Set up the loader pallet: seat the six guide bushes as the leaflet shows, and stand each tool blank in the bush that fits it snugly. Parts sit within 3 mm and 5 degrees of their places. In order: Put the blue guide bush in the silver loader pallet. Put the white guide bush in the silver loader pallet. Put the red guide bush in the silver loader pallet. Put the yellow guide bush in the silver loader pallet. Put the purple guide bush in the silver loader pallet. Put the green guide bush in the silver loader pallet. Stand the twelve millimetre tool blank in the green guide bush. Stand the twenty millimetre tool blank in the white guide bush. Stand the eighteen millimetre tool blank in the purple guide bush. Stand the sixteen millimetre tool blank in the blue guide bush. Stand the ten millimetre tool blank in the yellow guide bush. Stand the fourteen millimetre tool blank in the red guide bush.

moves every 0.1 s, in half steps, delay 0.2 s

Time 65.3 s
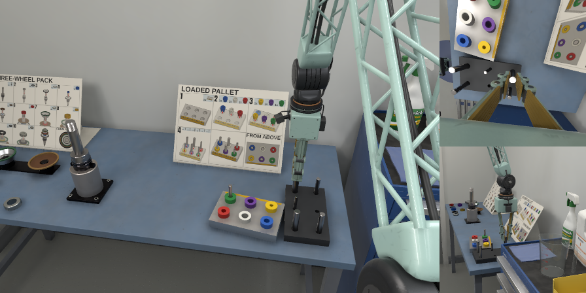C534 R557675468501600500517500599019e555483418

R492422497
R471438479
R446458460
R426480448
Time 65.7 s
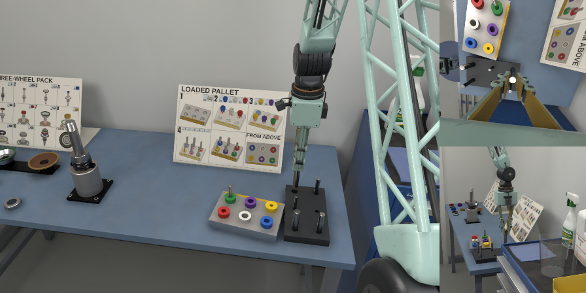C534 R555661467501600500517500599019e553473408

R416488438
R410496435
R411502433
R412506435
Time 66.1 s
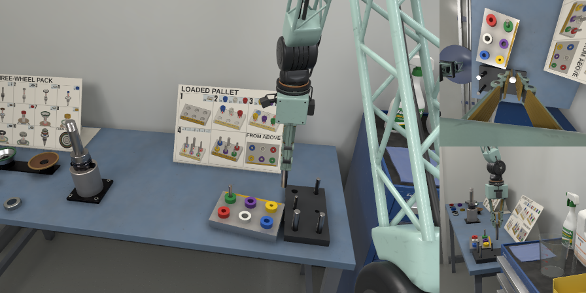C534 R540657456502600501517499599019e541467401

R414508436
R421514443
R432520451
R452524463
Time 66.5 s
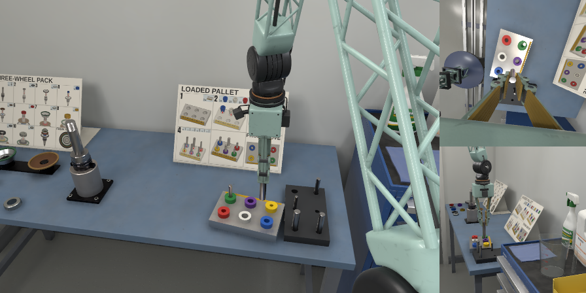C534 R520659441502600501517498598019e528465397

R471524479
R488514490
hold
hold
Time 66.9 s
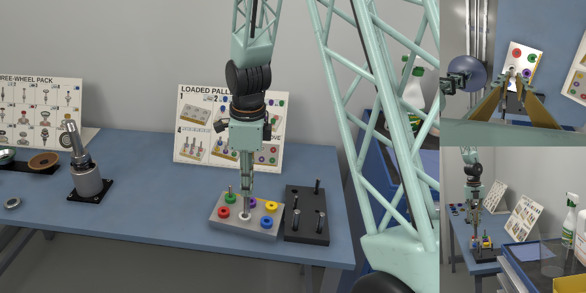C534 R513664435502600500517500599019e522468398

hold
R500500500
R500504500
R500508500
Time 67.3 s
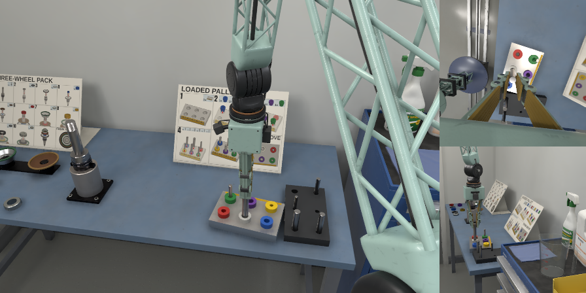C534 R512664435501600500517500599019e523468399

R500510500
R500510500
R500510500
R500510500
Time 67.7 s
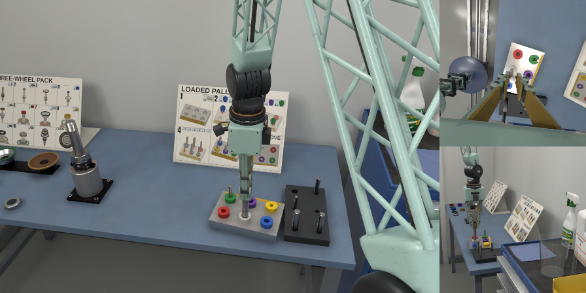C534 R512666435501600500517500599019e522469400

R500510500
R500510500
R500510500
R500510500
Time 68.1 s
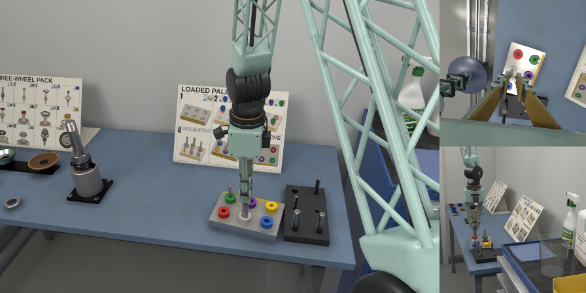C534 R512669435501600500517500599019e521471402

R500510500
R500510500
R500510500
R500510500
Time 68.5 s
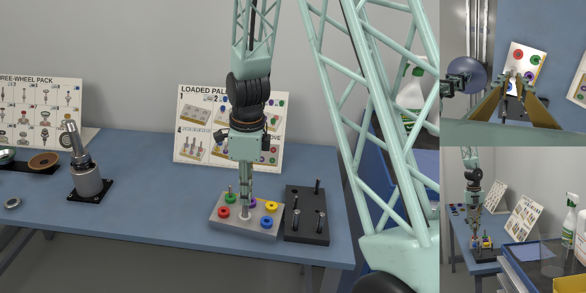C534 R512671435501600500517500599019e521473404

R500510500
R500510500
R500510500
R500508500
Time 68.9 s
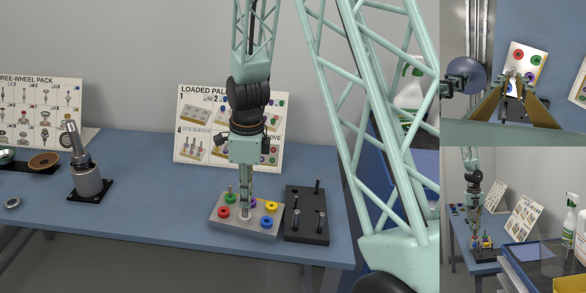C534 R512673435501600500517500599019e520475406

hold
R500502500
hold
hold
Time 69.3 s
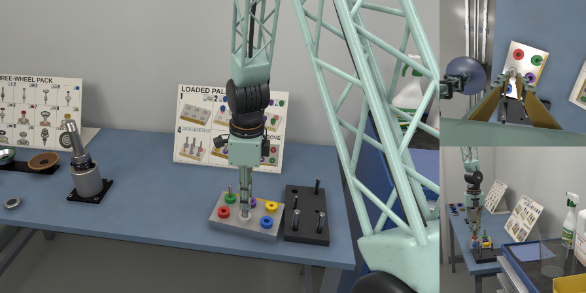C534 R512675435501600500517500599019e520476407

R500502500500500500515
hold
R500500500
R500492500
R500474500
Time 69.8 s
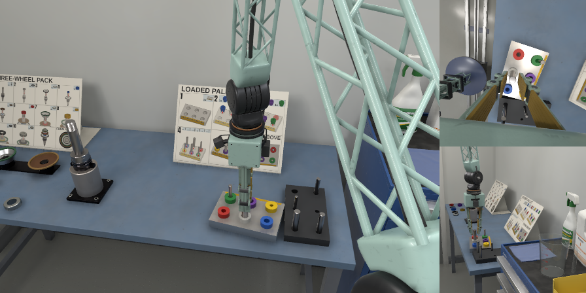C534 R512675435501600500517500599034e520476407

R502454500
R504438499
R513434496
R541448489
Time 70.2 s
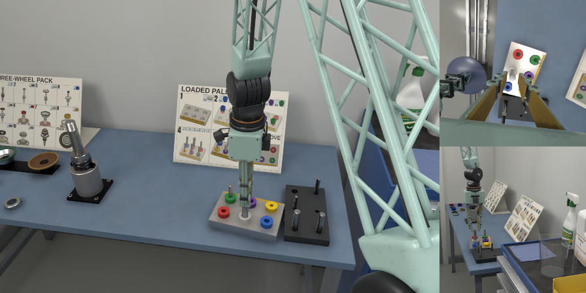C534 R513664435500600500517500599034e522469400

R568468484
R587490479
R594504476
R598516475
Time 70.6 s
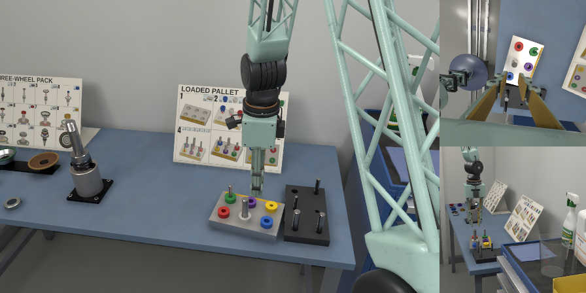C534 R527659432500600500517500599034e532462395

R594524475
R579532480
R564536483
R538536491
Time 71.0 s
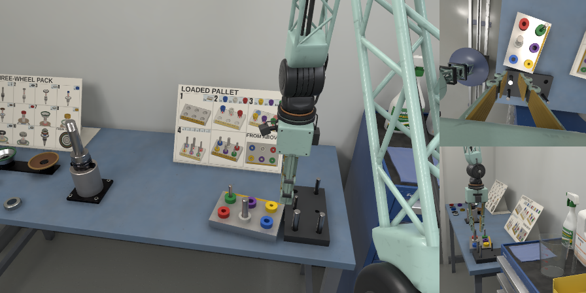C534 R544663427499600500517500599034e546464399

R515534495
R502520498
R500508500
hold
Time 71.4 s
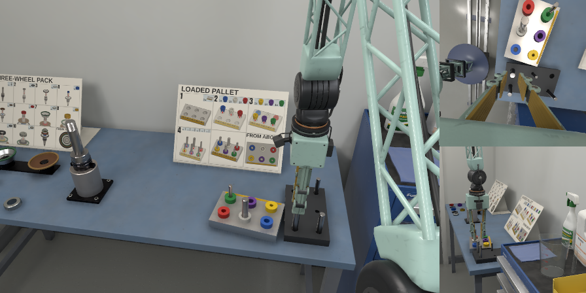C534 R549670426500600500517500599034e550469404

hold
R500522500
R500544500
R500550502
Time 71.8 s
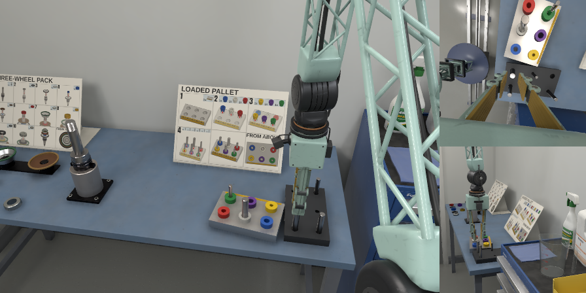C534 R549672426501600500517500599034e549470406

R500534500500500500475
R500516498
R500510502502500500500
R500502500
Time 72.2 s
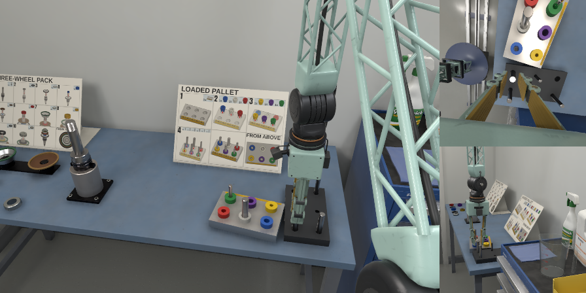C534 R549679426501600499517501599024e549477412

hold
hold
hold
hold
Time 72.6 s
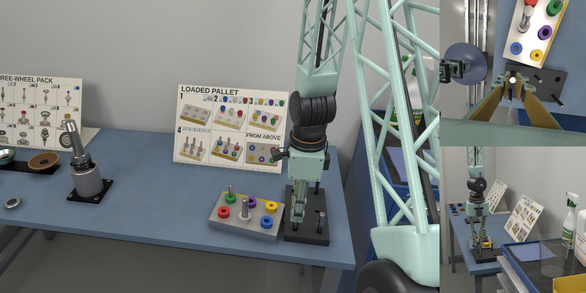C534 R549679426500600500517500599017e549477413

R502474500
R500446502
R490430508
R476434522
R450450542
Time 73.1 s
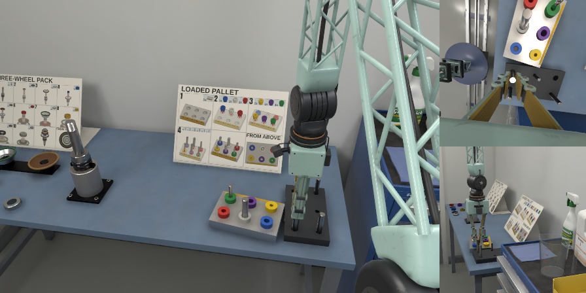C534 R549670427500600501517499598017e549470405

R426466560
R411486573
R409496573
R414506568
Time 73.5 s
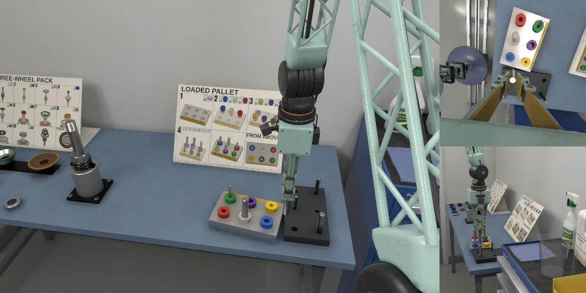C534 R537663436502600499517501598017e539467401

R426514560
R447522543
R467524524
R486518510
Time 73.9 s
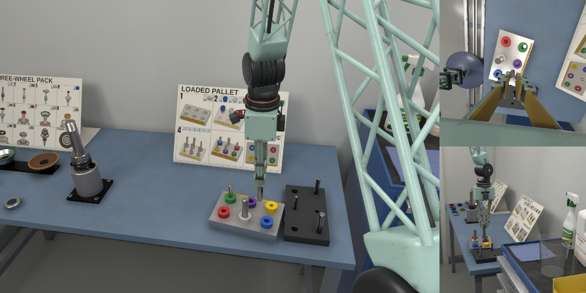C534 R521664449502600498517501599017e528472405

hold
hold
hold
hold
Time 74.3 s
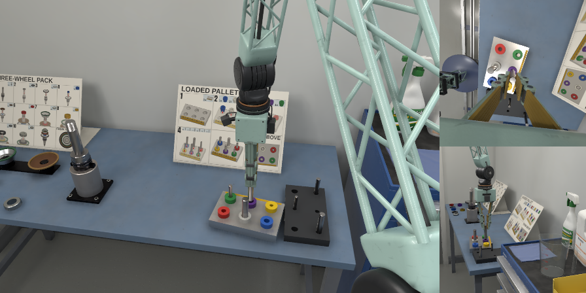C534 R518667451500600500517500599017e527474407

R500502500
R500506500
R500510500
R500510498
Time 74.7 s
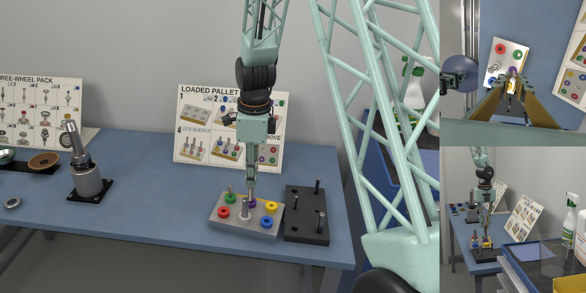C534 R518668451500600500517500599017e527475407

R500510500
R500512500
R500512500
R500512500
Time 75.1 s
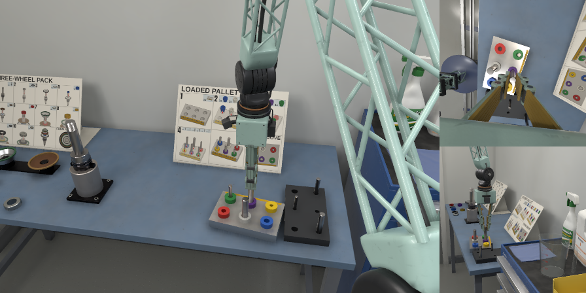C534 R518671451500600500517500599017e527476409

R500510500
R500510500
R500510500
R500510500
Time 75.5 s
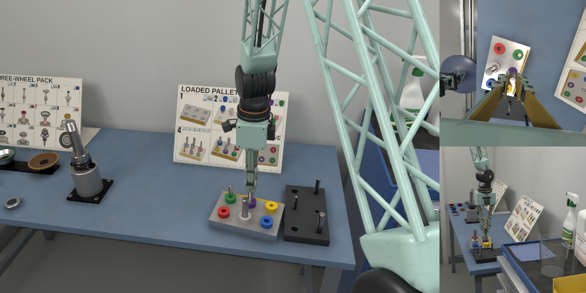C534 R518673451500600500517500599017e527478410

R502510500
R500510500
R500510500
R500512500
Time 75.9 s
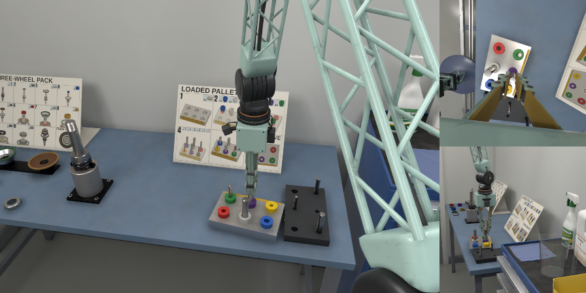C534 R518676451500600500517500599017e526480412

R500510500
R500508500
hold
hold
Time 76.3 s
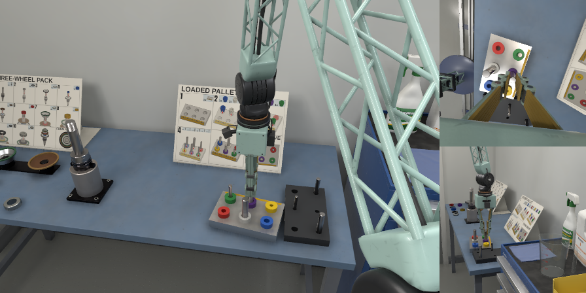C534 R518678451500600500517500599017e526482413

R500502500500500500517
hold
R500500500
R500494500
R500470500
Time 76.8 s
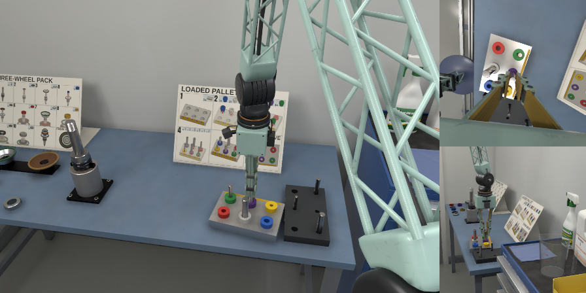C534 R518678451500600500517500599025e526482414

R500446500
R502430498
R509428496
R532446481
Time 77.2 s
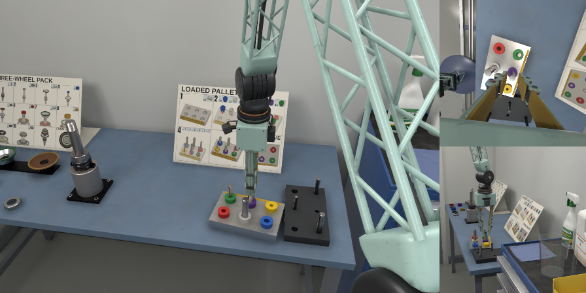C534 R518670451500600500517500599034e527474407

R559468464
R584488452
R593498446
R596506444
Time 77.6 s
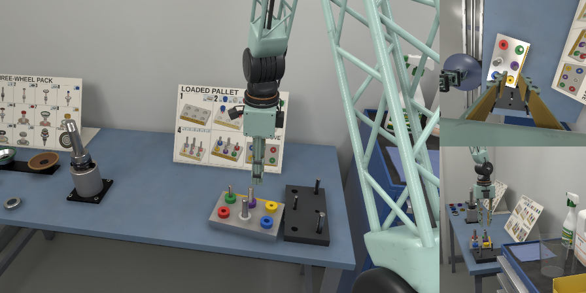C534 R526660446500600501517499599034e536466400

R596512442
R596516442
R594518444
R585524448
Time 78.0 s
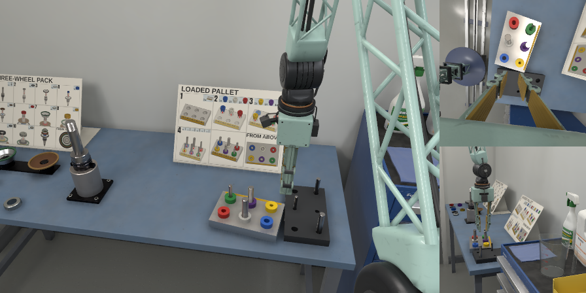C534 R547662435499600501517499599034e551464399

R573528454
R552530469
R532528481
R514516492
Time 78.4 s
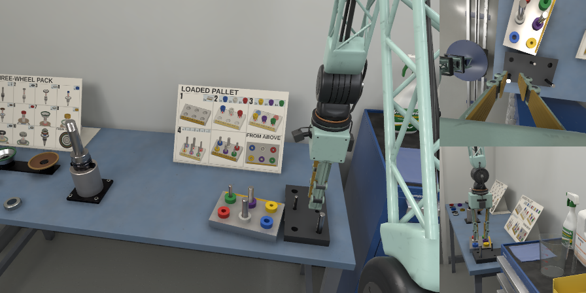C534 R565667424499600501517499599034e563467401

hold
R500500500
hold
hold
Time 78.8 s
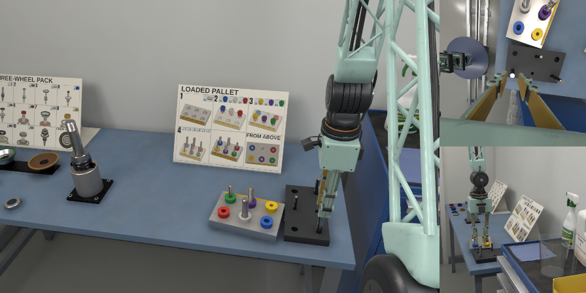C534 R566669423500600500517500599034e564468403

hold
R500524500
R500544500
R502550502
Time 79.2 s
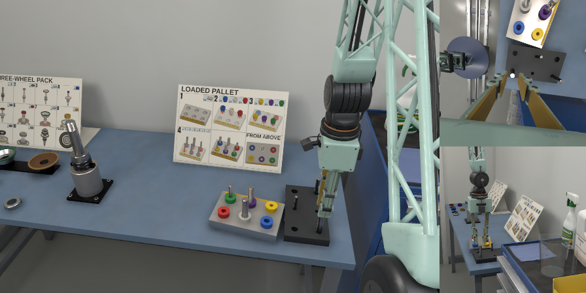C534 R566670423500600500517500599034e564470405

R500534500500500500474
R500518500
R500510500
hold
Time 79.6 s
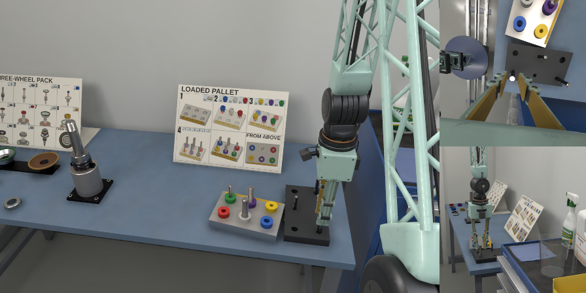C534 R566679423500600499517501599025e565477411

hold
hold
hold
hold
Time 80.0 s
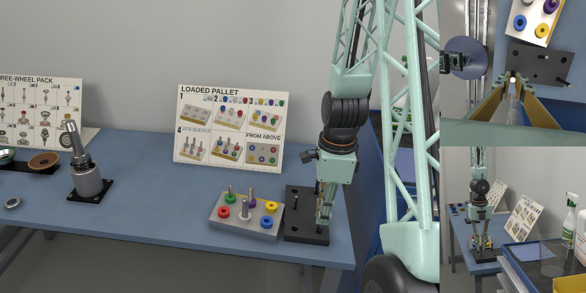C534 R567679423500600500517500599015e565477412

R500472500
R498444502
R486428501
R468434506
R435448510
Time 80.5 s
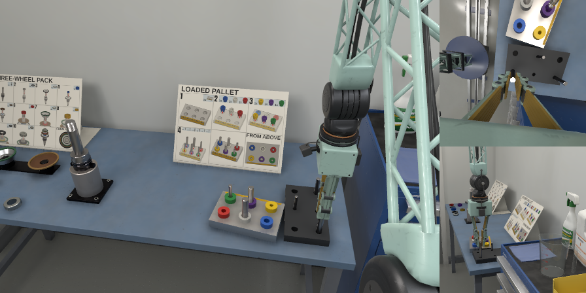C534 R565668424500600500517499598015e563469404

R406462515
R388480522
R386490522
R395504519
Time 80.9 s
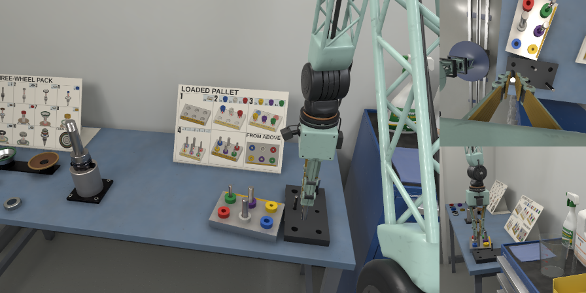C534 R545661427502600499517500599015e548463397

R408516516
R439528509
R471534505
R491524502
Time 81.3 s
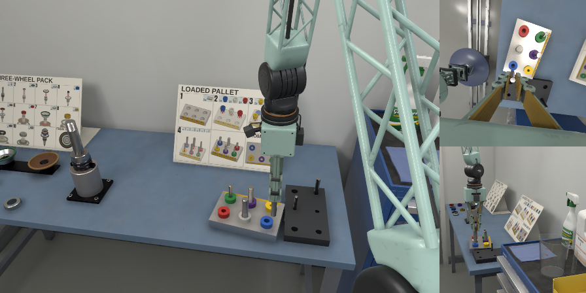C534 R530664429503600499517500599015e533466399

hold
hold
hold
R500502498
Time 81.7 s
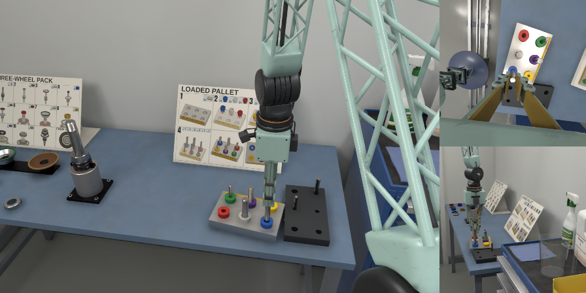C534 R529667430500600500517500599015e533468401

R500504498
R500508500
R500510502
R498510502
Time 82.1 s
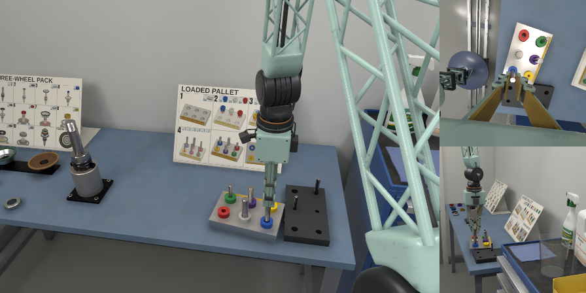C534 R529668430500600500517500599015e533469402

R500510500
R500510500
R500510500
R500512500
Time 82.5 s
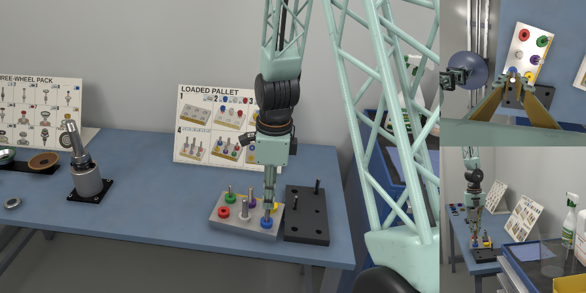C534 R529670430500600500517500599015e533471404

R500512500
R500512500
R500510500
R500510500
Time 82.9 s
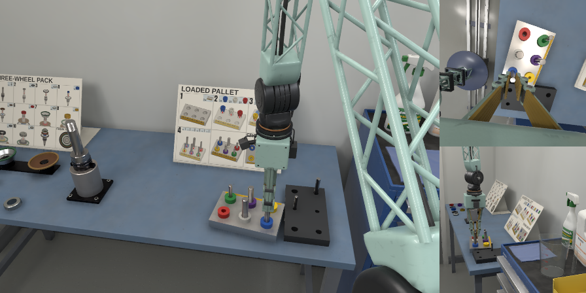C534 R528673430500600500517500599015e532473406

R500510500
R500510500
R500510500
R500512500
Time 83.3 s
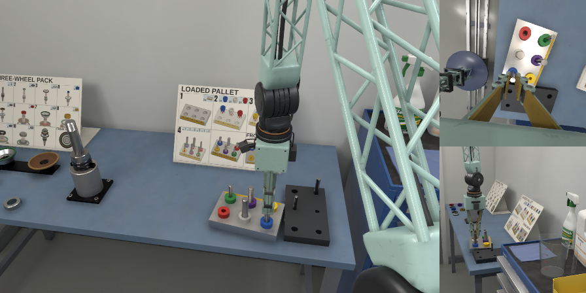C534 R528675430500600500517500599015e532475408

R500512500
R500510500
hold
R500500500
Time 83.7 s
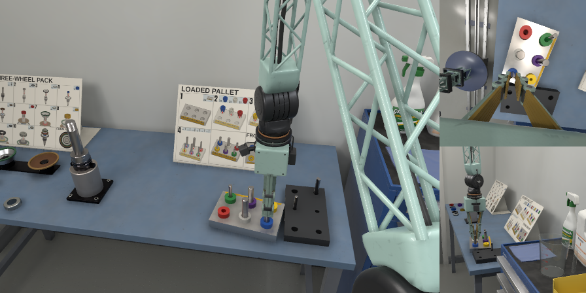C534 R528678430500600500517500599015e532477410

hold
hold
hold
hold
hold
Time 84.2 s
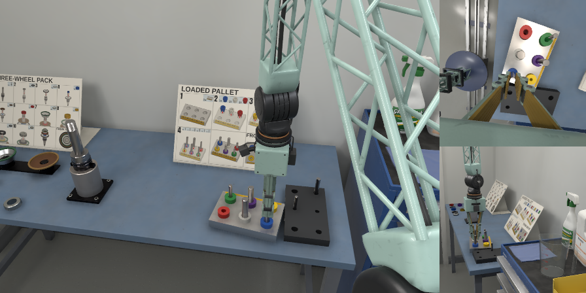C534 R528678430500600500517500599015e532477410

R500498500500500500519
hold
R500496500
R500490500
R500470500
R500446500
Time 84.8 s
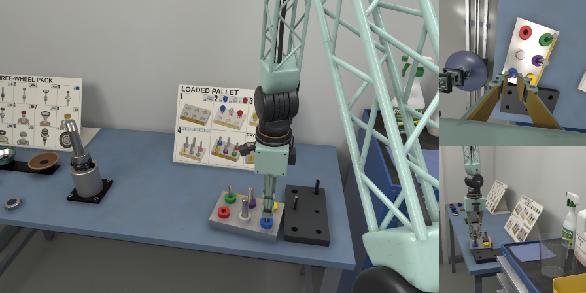C534 R528677430500600500517500599034e532476409

R502428500
R509428504
R533452522
R558480541
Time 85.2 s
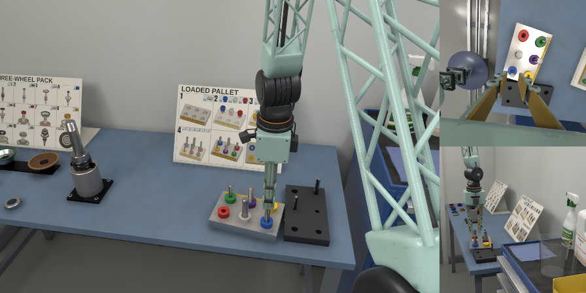C534 R529664430500600500517500599034e534465399

R579512557
R587530561
R579546555
R565552544
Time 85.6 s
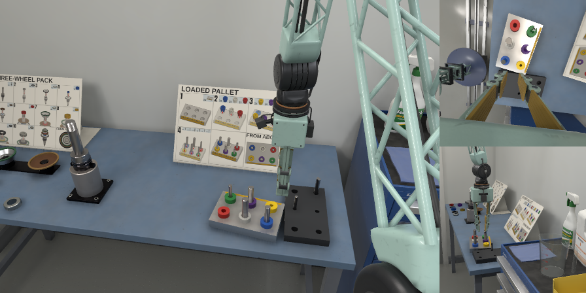C534 R544664440499600499517501599034e546468402

R540548528
R520542514
R506524503
hold
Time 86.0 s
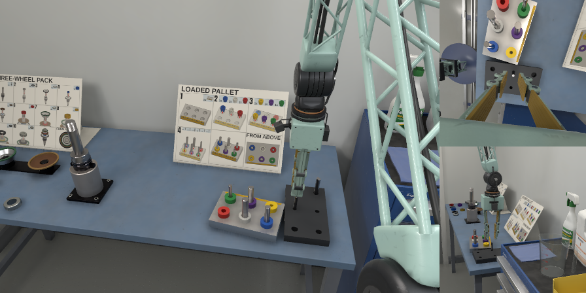C534 R553674447499600498517502599034e553477412

R500500498
hold
R500506500
R500522500
